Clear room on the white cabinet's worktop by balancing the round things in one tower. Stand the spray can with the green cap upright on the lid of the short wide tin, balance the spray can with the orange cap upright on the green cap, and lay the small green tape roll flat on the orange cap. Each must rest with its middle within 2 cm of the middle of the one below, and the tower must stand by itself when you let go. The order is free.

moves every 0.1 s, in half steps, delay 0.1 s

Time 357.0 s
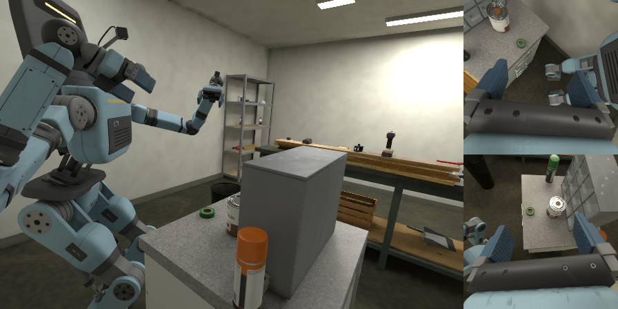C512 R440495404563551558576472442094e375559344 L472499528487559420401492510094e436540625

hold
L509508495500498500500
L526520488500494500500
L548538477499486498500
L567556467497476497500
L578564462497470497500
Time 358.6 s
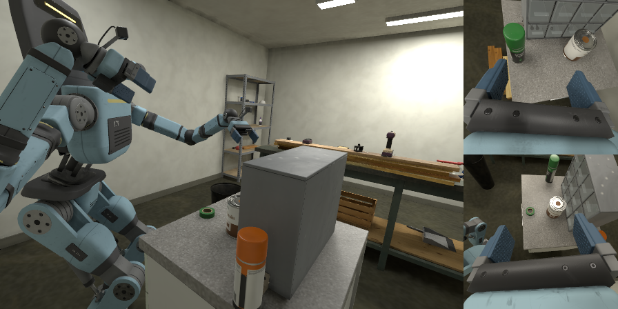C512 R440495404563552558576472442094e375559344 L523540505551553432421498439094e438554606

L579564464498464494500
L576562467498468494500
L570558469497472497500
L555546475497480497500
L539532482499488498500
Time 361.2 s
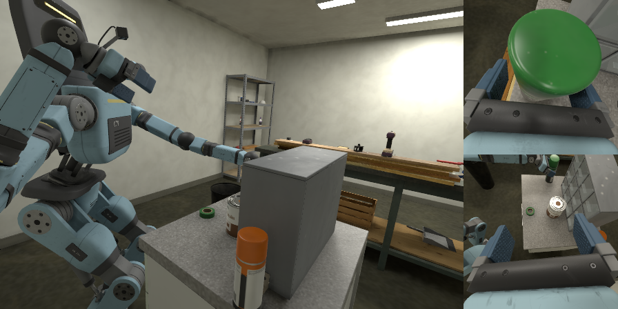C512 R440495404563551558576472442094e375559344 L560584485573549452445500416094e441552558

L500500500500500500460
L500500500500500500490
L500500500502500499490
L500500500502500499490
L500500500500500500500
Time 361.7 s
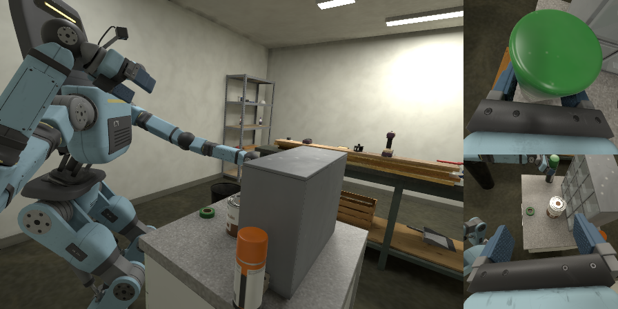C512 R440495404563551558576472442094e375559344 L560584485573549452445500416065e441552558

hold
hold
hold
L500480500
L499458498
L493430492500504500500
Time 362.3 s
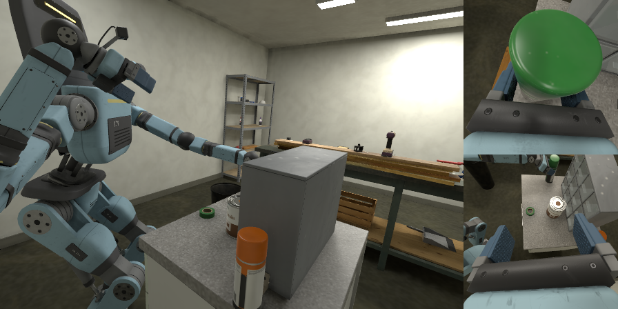C512 R440495404563551558576472442094e375559344 L560583485573549452445500416065e441552559

L484414482500508500500
L473414464499512498500
L460426449499514498500
L450438436500518500500
L443444427500520500500
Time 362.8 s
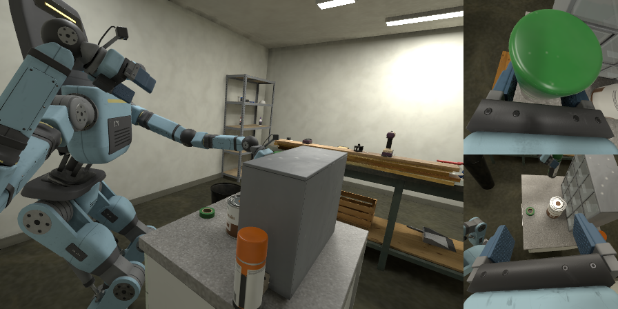C512 R440495404563551558576472442094e375559344 L554563477569549447439500421065e443548563

L439452422500522500500
L437458421498522501500
L437466421498520501500
L440472424500520500500
L453480441500516500500
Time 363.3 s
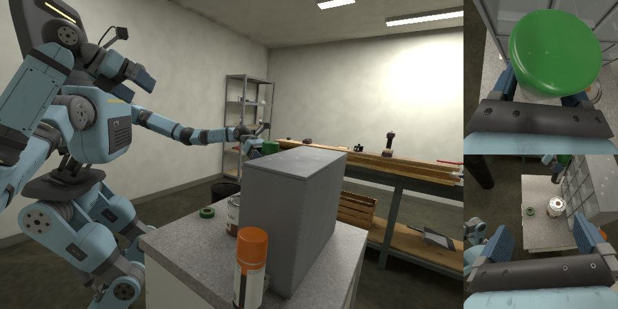C512 R440495404563551558576472442094e375559344 L537551456557549434424500435065e443545558

L468486462499510498500
L485494484
hold
L500498500
hold
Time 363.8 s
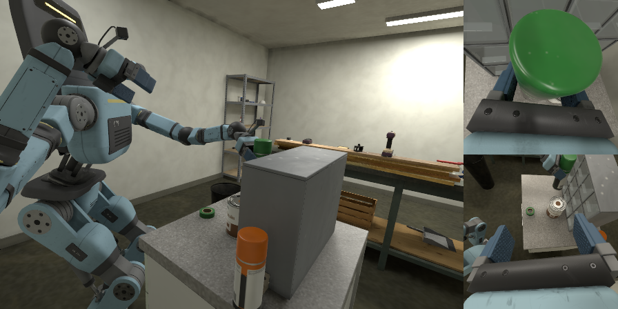C512 R440495404563551558576472442094e375559344 L530548447551549430419500441065e442544554

L497496497
L488496487498502501500
L477494471500506500500e492506481
L460494451500510500500e491504469
L447498434500514500500e493492471
L444506431500514500500e496484474
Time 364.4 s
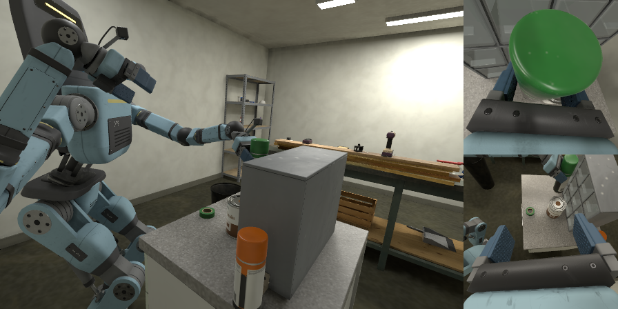C512 R440495404563552558576472442094e375559344 L525547441548549428417500445065e441545550

L452516443500512500500e494494475
L468524462500508500500
L484530482500504500500
L492526494
L498518499
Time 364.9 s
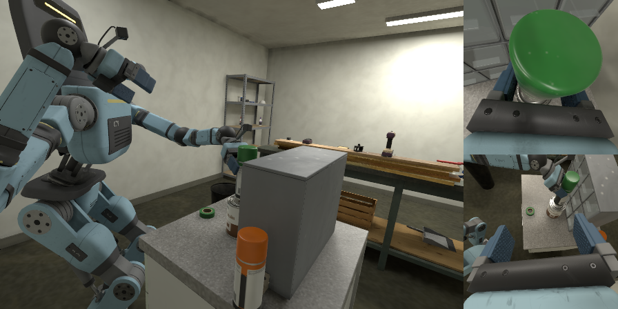C512 R440495404563551558576472442094e375559344 L515552427541550424412500453065e439545544

hold
hold
L500500500500500500529
hold
hold
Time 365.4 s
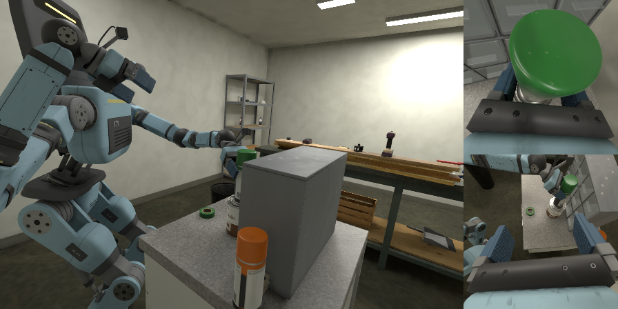C512 R440495404563551558576472442094e375559344 L514555427541549423412500453071e439546544

hold
hold
hold
R515498487500504500500 L489500520
R535500471502508501500 L477500542
R556514458505514503500 L468496568
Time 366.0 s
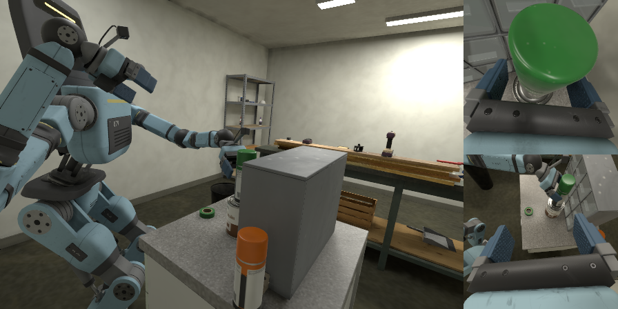C512 R442495401564551557575473440094e375559344 L512555430541549423412500453094e439547546

R569530446505520503500 L459490587
R572546441507524502500 L458484598502500501500
R570558442507526504500 L459478600503500503500
R567570445507530504500 L463470599503500503500
R564574448507532504500 L467468600505500503500
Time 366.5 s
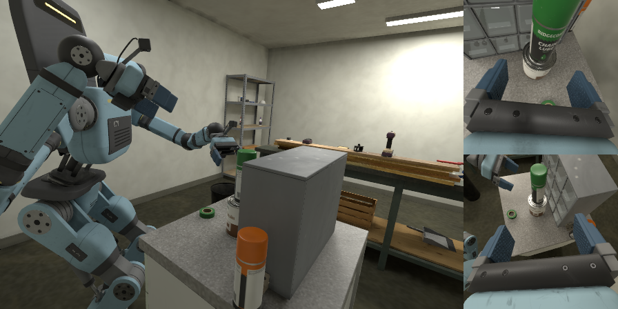C512 R461507387573550546562479425094e373564346 L502550454541551424412500452094e441555573

R560578449509532503500 L470464601505500503500
R558580449510534505500 L471458600505500503500
R557582452510534505500 L473458600505500503500
R557582452509534503500 L477456597505500503500
R555582452507532504500 L481458589505500503500
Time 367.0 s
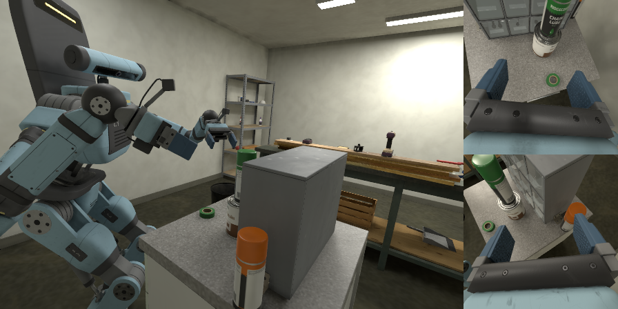C512 R477529373582551527537489408094e368574351 L494540482541555427413500451094e440554599

R554584450507532504500 L484462580503500503500
R554584450507530504500 L487472560
R555580452507526504500 L491480540502502501500
R551574455507524502500 L497490520
R547564461505520503500
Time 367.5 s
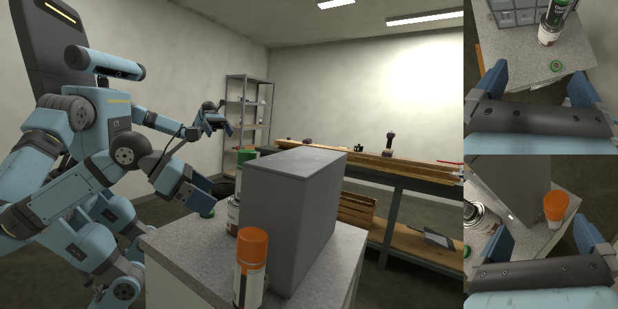C512 R492551360585553508511497401094e368580356 L490532498540557428412500452094e437550614

R535546471502514501500 L500500500
R523528481502508501500
R510514491
R503502497
hold
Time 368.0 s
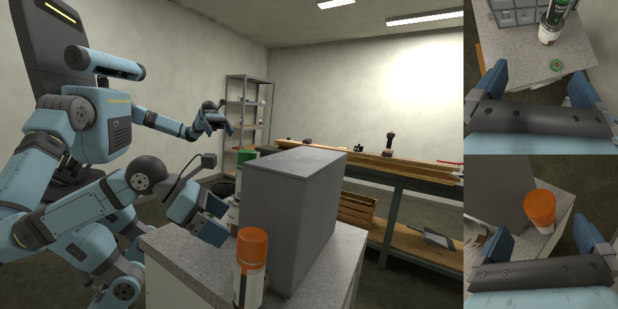C512 R499560354584554502503500400094e372582358 L490532499539557428412500452094e437550615

hold
R508512500
R517530501
R526552503
R532570503
R536574502
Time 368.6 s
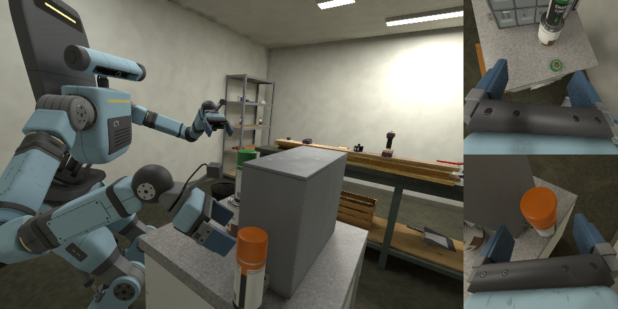C512 R503566354584554502503500400094e373583359 L490532499539557428412500452094e437550615

R536566502
R530552502
R525536501
R521522500
R517514501
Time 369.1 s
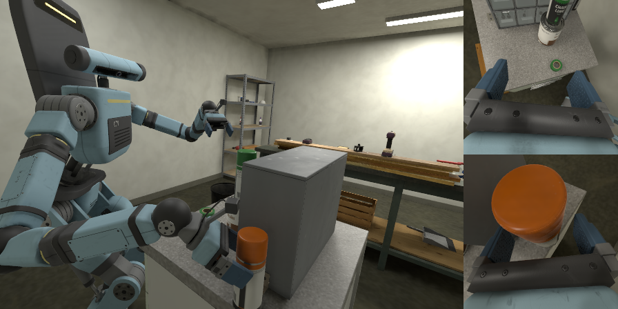C512 R512582355584554502503500400094e378587364 L490532499539557428412500452094e437550615

R509508502
hold
R500500500
R500498500500500500460
R500500500500500500460
R500500500500500500460
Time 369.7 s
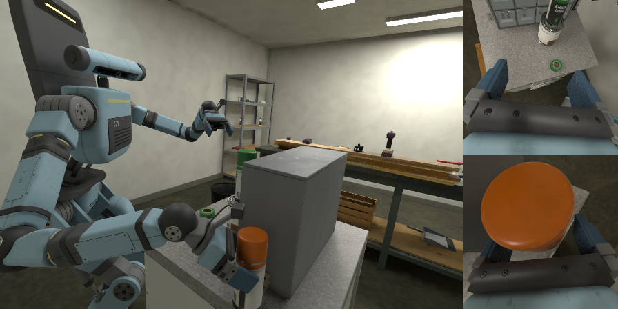C512 R514584355584554502503500400094e380588365 L490532499539557428412500452094e437550615

R499500498500500500460
R500500500500500500460
R500500500500500500490
R500500500500500500490
R500500500499500498490
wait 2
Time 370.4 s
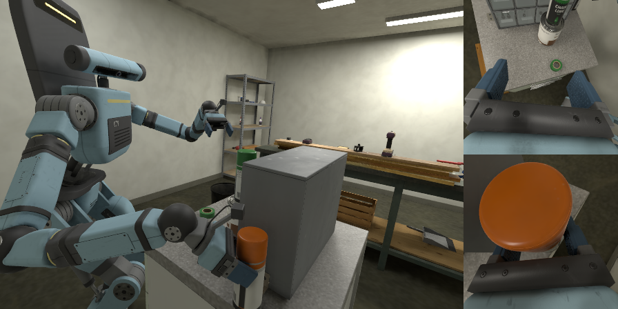C512 R514584355584553502503500400066e379588365 L490532499539557428412500452094e437550615

hold
hold
R493482504
R483460511
R474430518
R467408522500498500500
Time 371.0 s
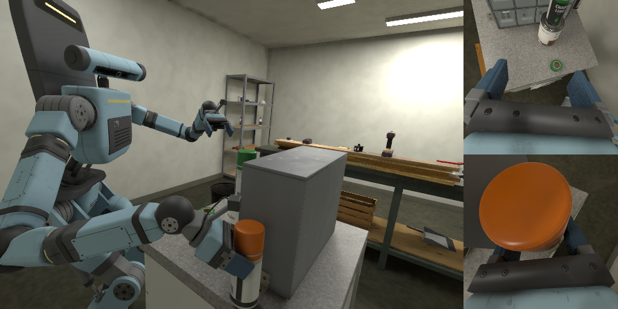C512 R512579357584554502503500400066e378587364 L490532498539558428412500452094e437550615

R466398525500496500500
R469396524500494500500
R471396523500494500500e510470476
R471396523500494500500
R471396523499494498500
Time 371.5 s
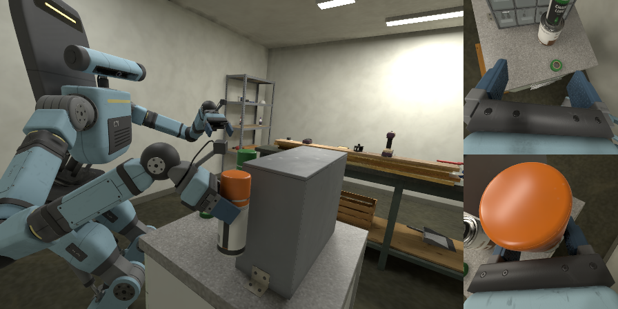C512 R503552363584554506507500400066e378580357 L490532499539557428412500452094e437550615

R471394523499494498500
R474394524500494500500
R476394526500492500500
R478396530500492500500
R481396533499492498500
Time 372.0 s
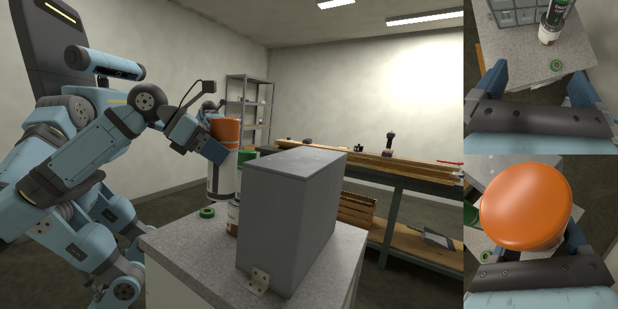C512 R496524370583554511513500401066e383566349 L490532499539557428412500452094e437550615

R485398540499492498500
R489404547502494499500e531424476
R499420559502494499500
R510438568499494498500
R523462577499494498500e544446500
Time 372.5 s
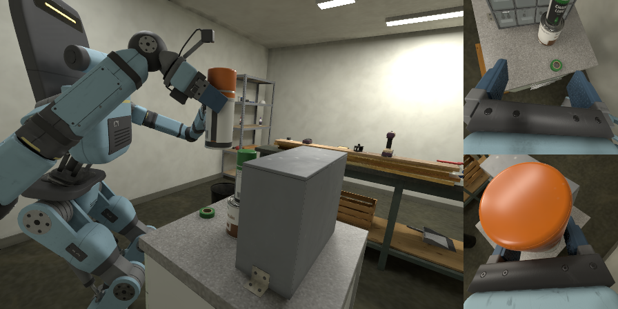C512 R493499383583554516519500402066e391546342 L490532499539557428412500452094e437550615

R533484584502494499500e566486520
R541502590502492499500e579514535
R543514587499494498500e583524546
R533514569499496498500e561522538
R521510548
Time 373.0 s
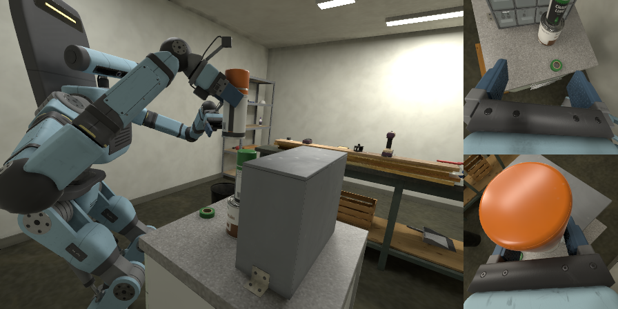C512 R503498406582554520524500403066e408541348 L490532499539558428412500452094e437550615

R509504522
R502500506
R499498498500498500500
hold
R498498501
